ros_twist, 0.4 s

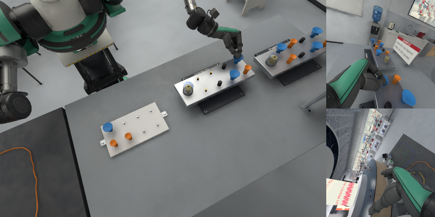R 419 -489 493, 95 -30 10, -26 -91 -32, 96, tips 15 -12 123, 21 106 124, 4 106 125, -13 107 122, -28 104 102. L 556 513 103, 80 -5 -60, -10 -99 -4, 0, tips 19 -42 124, 18 -51 126, 7 -43 73, -10 -41 65, -22 -39 58. Base. Camera 850 21 665, -41 17 -90, 53 85 -8

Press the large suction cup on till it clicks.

right_twist: {linear: {x: 0.000, y: -0.002, z: -0.003}, angular: {x: 0.00, y: 0.00, z: 0.00}}
right_gripper: {position: 0.096}
right_thumb: {thumb_x: 0.000, thumb_y: 0.000, thumb_z: 0.000}
right_index: {index_x: 0.000, index_y: 0.000, index_z: 0.000}
right_middle: {middle_x: 0.000, middle_y: 0.000, middle_z: 0.000}
right_ring: {ring_x: 0.000, ring_y: 0.000, ring_z: 0.000}
right_little: {little_x: 0.000, little_y: 0.000, little_z: 0.000}
left_twist: {linear: {x: -0.002, y: 0.000, z: -0.011}, angular: {x: 0.00, y: 0.00, z: 0.00}}
left_gripper: {position: 0.000}
left_thumb: {thumb_x: 0.002, thumb_y: -0.003, thumb_z: -0.001}
left_index: {index_x: 0.000, index_y: 0.002, index_z: 0.000}
left_middle: {middle_x: 0.000, middle_y: 0.000, middle_z: -0.007}
left_ring: {ring_x: 0.000, ring_y: 0.000, ring_z: -0.007}
left_little: {little_x: 0.001, little_y: -0.002, little_z: -0.006}
cmd_vel: {linear: {x: 0.000, y: 0.000}, angular: {z: 0.000}}
